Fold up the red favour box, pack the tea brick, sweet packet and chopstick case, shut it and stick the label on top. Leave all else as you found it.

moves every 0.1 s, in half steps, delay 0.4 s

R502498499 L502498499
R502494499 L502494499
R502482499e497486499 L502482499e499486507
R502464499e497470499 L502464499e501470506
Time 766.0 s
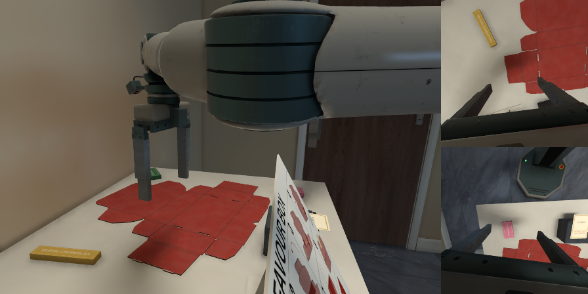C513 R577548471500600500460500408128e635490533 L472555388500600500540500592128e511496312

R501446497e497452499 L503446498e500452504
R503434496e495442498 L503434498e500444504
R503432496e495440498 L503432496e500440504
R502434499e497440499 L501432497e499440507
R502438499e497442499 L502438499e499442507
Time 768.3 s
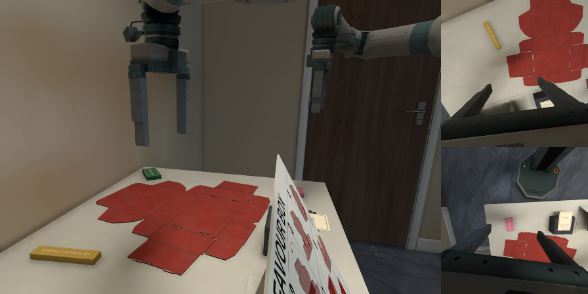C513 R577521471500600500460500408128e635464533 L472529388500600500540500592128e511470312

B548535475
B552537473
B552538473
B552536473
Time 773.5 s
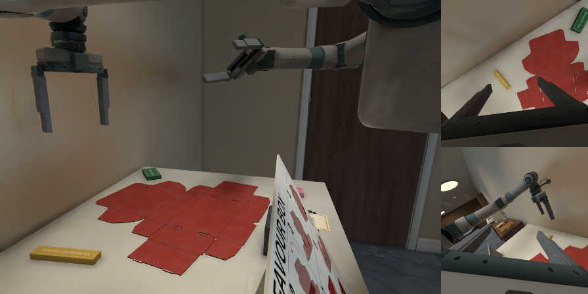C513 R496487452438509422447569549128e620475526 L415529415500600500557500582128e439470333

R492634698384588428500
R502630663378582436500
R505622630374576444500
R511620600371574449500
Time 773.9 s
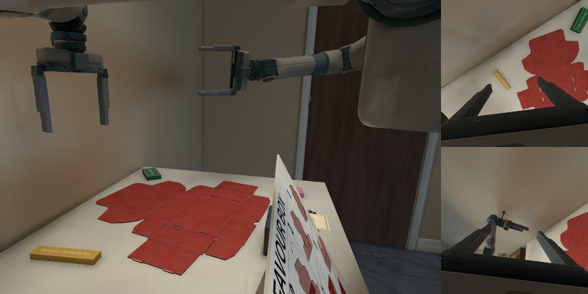C513 R482495484410506457502599511128e626477525 L415529415500600500557500582128e439469333

R518620577372572454500
R525622555373572455500e479534497
R534622534376570456500e479536497
R543622514378570454500
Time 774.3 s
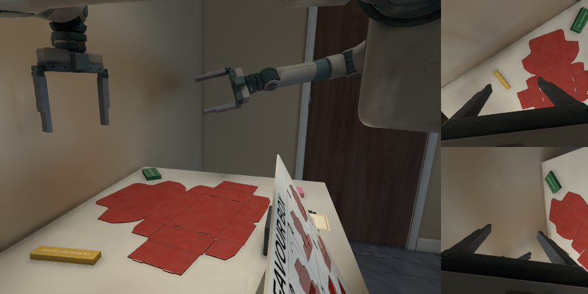C513 R480516513404526491526577442128e629480524 L415529415500600500557500582128e439470333

R547616494380568454500
R550606476383566455500
R551594462389564455500
R553584448392560455500e482530494
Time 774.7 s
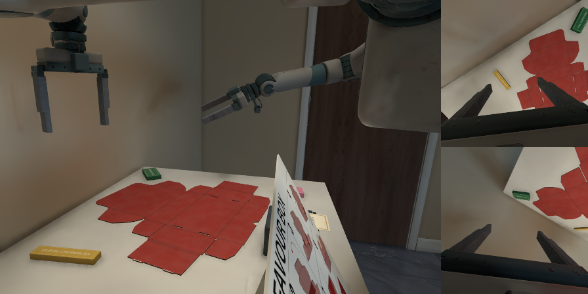C513 R483535524412547501506514401128e627484524 L415529415500600500557500582128e439470333

R552570435396558454500e484534493
R549556427399554455500
R546542422404550455500
R542528420410546456500
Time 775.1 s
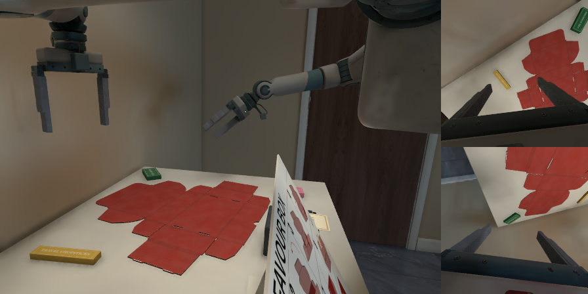C513 R491553523425566494467456417128e625488523 L415529415500600500557500582128e439470333

R539514420414542457500
R535504421418538459500
R532494423422534461500e486528493
R529486429428528461500e488530492
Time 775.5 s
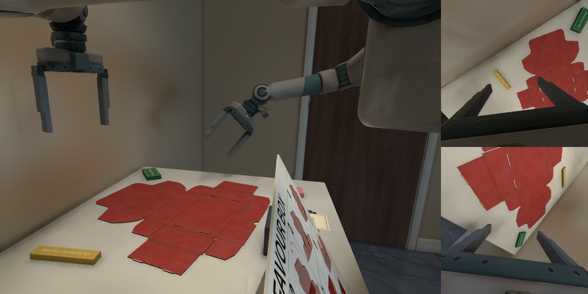C513 R499563513438575475434434465128e623493522 L415529415500600500557500582128e439470333

R524480435433524465500
R522476442439522468500
R517474449446518470500
R515472453451516473500
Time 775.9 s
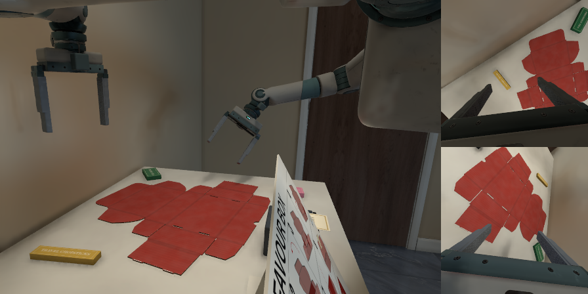C513 R504565501447571454417445511128e622496522 L415529415500600500557500582128e439470333

R513472460457512476500
R511472467462510480500
R508474472467508483500
R508478478473506486500
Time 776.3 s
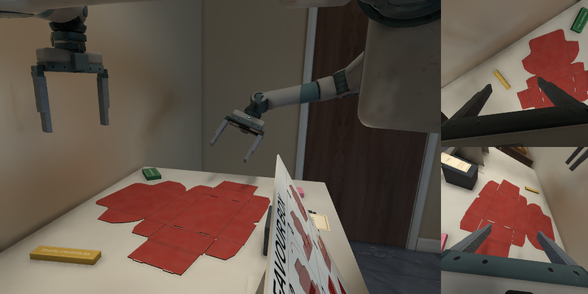C513 R508562492453562437412470537128e622499521 L415529415500600500557500582128e439470333

R506482482480504488500
R505486488486504493500
hold
R503496495496502498500
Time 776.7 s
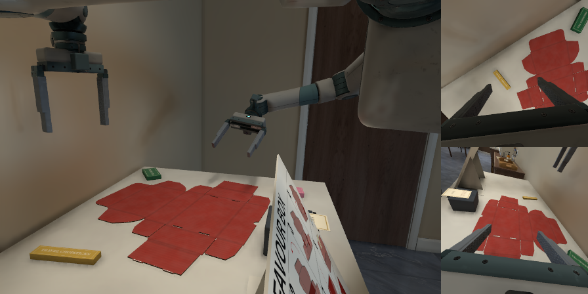C513 R510558486455552427412490547128e621501520 L415529415500600500557500582128e439470333

R502498496499500498500
hold
R500498497
hold
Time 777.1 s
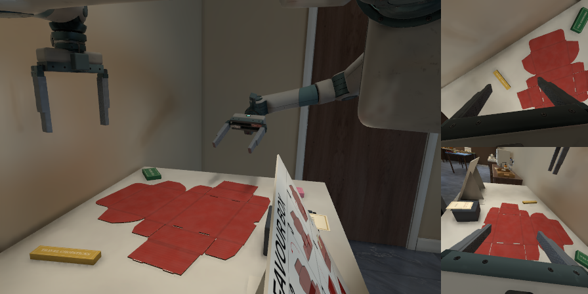C513 R510556484456547424413499550128e621501520 L415529415500600500557500582128e439470333

hold
hold
hold
R502496496
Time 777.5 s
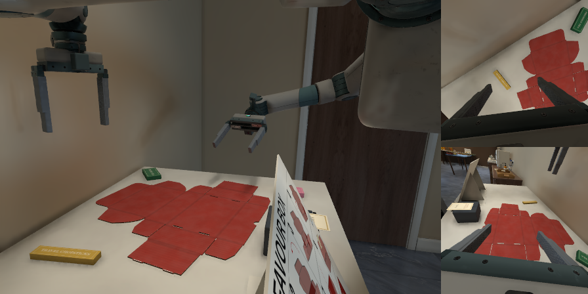C513 R510556484456547423413500550128e621502520 L415529415500600500557500582128e439470333

hold
R502496496
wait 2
R496532483500500500460 L526520509500522500496
R490566469500500500460 L552542521500544500488
R484598456500500500460 L581566537500560500500
R480608454501500502460 L594576543500562500493
R484614459501500502460 L603580547500560500500
R486610465501500502460 L608580547502556499493
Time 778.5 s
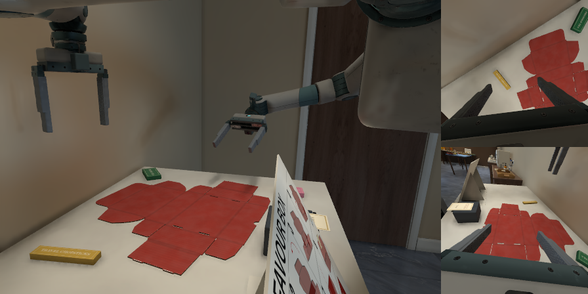C513 R510556484456547423413500550128e621502520 L416529415500600500558500581124e439470333

R493582477500500500460 L609578549502552499500e514544548
R497548487502500499480 L608578547502550499500
L609578549500550500500
L609576549500550500500
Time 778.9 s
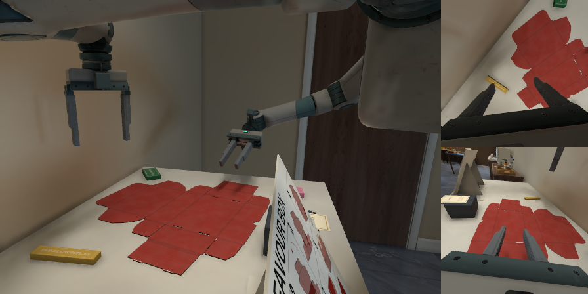C513 R508573477456547423413500549048e616511516 L429541421500600499581501559109e440476337

R500498497 L609578549502550499500
L608578547502548499497
L607580549502550499497
L605582547502550499500e538546570
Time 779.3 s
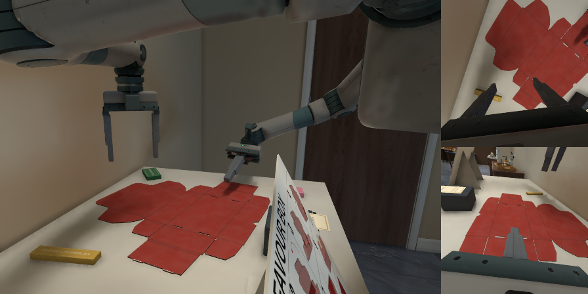C513 R507583475457547423413500549000e613517513 L445553429500600500594500534102e442483344

L603586547501554502500
L598590545501556502500
L592598540501558502500
L578600534502558499500
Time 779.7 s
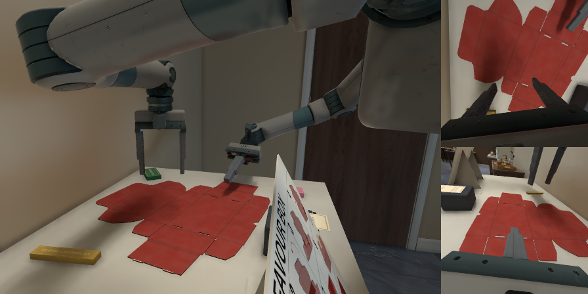C513 R507583475457547423413500549000e613517513 L462566437500600500600500507099e446491354

L555576522502544499500
hold
L513516502
hold
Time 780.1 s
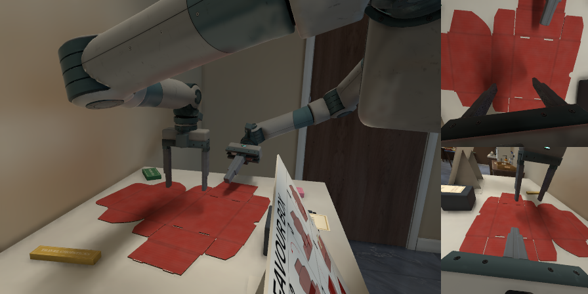C513 R507583475457547423413500549000e613517513 L478580445500600500597500477099e453499365

hold
hold
hold
hold
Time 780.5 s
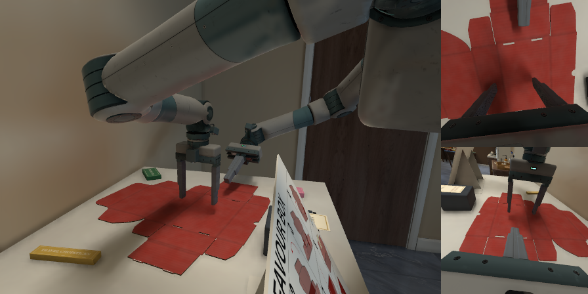C513 R507583475457547423413500549000e613517513 L484590448500600500591500459099e457504369

L500496497
L499494496
hold
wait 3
L502518496
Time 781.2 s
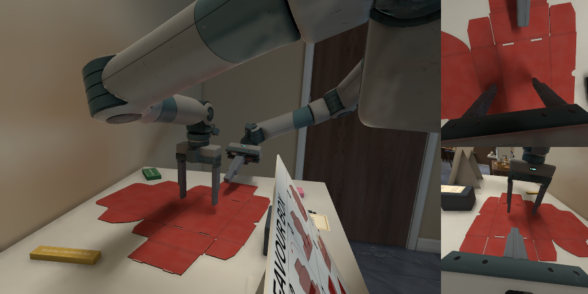C513 R507583475457547423413500549000e613517513 L485590448500600500591500459099e458504369

L502538496
L502550496
L500544497
L500528497
L500514497500502500500
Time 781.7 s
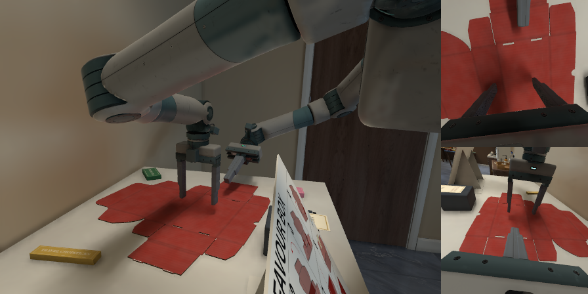C513 R507583475457547423413500549000e613517513 L484590448500600500591500459099e457504369

L502504496500510500500
L502502496500518500500
L502502496500520500500
hold
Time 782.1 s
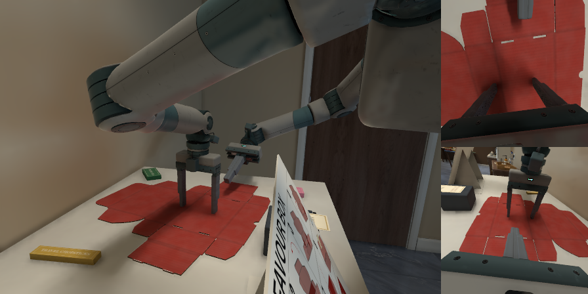C513 R507583475457547423413500549000e613517513 L484597448500600500591500459099e459508369

hold
hold
hold
L499502496500502500500
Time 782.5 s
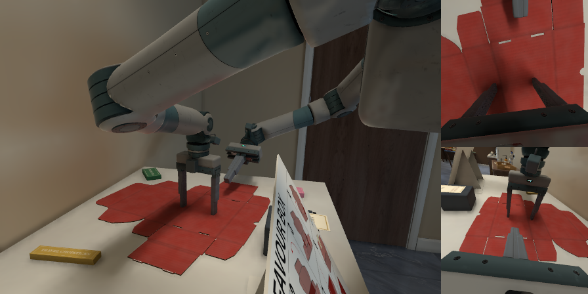C513 R507583475457547423413500549000e613517513 L485597448500600500588500453099e459508369

L499502496500504500500
L500502494500510500500e498494501
L501502492500516500500e497492503
L499502490500522500500
L499502490500522500500
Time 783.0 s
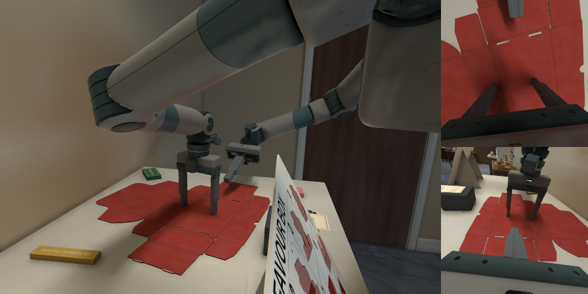C513 R507583475457547423413500549000e613517513 L485597448500600500587500451099e459508369

L501502492500518500500
L500502494500512500500
hold
hold
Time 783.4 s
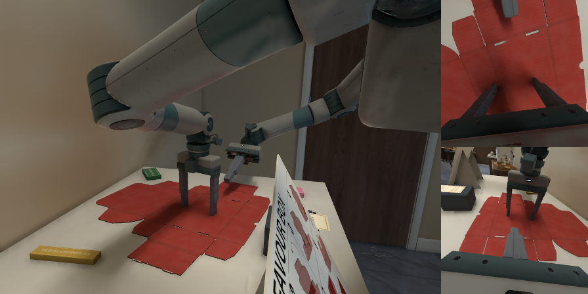C513 R507583475457547423413500549000e613517513 L485597447500600500584500445099e459507369

L500502494500504500500
hold
hold
hold
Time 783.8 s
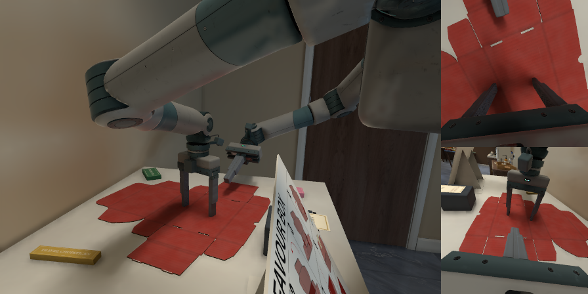C513 R507583475457547423413500549000e613517513 L485597447500600500579500439099e458506369

hold
L500502497500504500500
L500502497500510500500
L502502496500518500500
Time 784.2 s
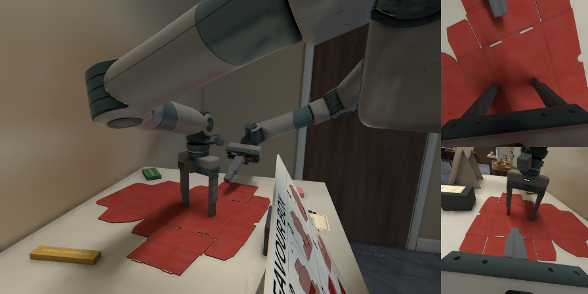C513 R507583475457547423413500549000e613517513 L485597447500600500579500438099e458506369

L502502496500524500500
L502502496500524500500
L502502496500520500500
hold
hold
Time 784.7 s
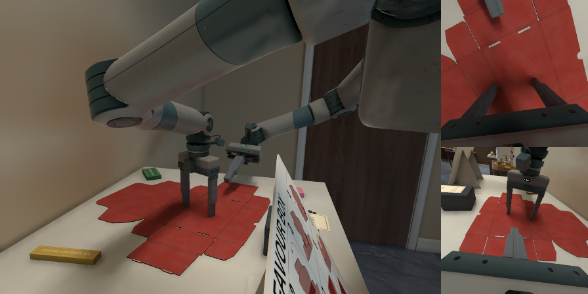C513 R507583475457547423413500549000e613517513 L485597447500600500575500434099e458506369

L500502497500504500500
hold
hold
hold
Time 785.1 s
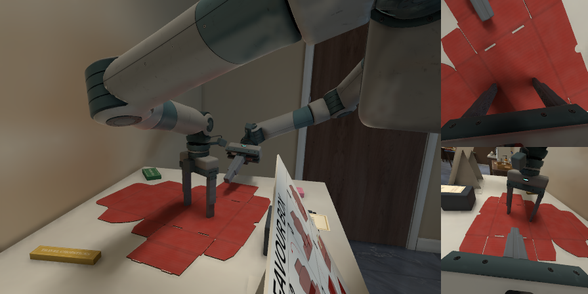C513 R507583475457547423413500549000e613517513 L485597447500600500569500427099e458505369

L500502497500502500500
L500502497500504500500
L500502497500510500500
L500502497500518500500
L502502496500524500500
L502502496500524500500
L502502496500518500500
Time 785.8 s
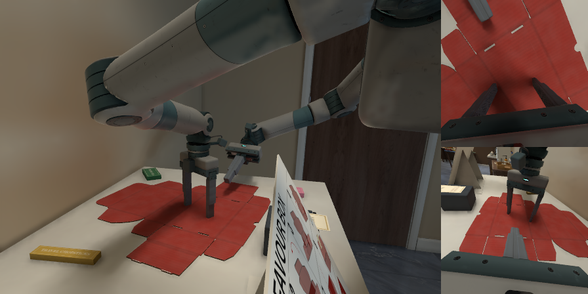C513 R507583475457547423413500549000e613517513 L485597447500600500568500426099e458505369

L500502497500512500500
L500502497
hold
L500502497500502500500
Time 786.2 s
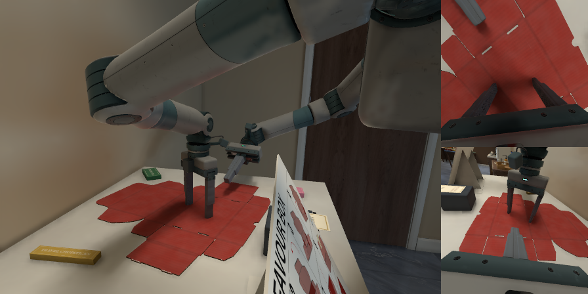C513 R507583475457547423413500549000e613517513 L485597447500600500560500420099e458505370

hold
hold
L502472496
R499498496 L509448495500498500500
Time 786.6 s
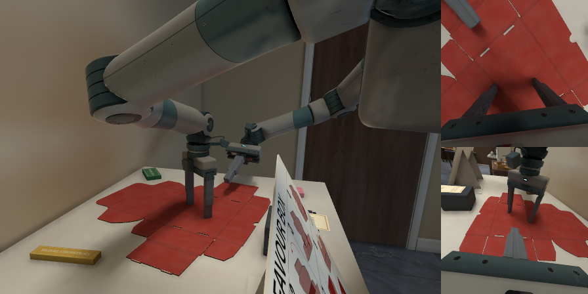C513 R507583475457547423413500549000e613517513 L485597447500600500556500417099e458504370

R491504484500498500500 L541436496501486502500
R483510470500494500500 L580448495501472502486e507486520
R478516458500492500500 L615468494503462503500e523506533
R474520457501490502500 L632484495503454503500e536522543
R473522455501490502500 L640492495503450503500e546534548
R474520457500490500500 L644496494503448503500e554540551
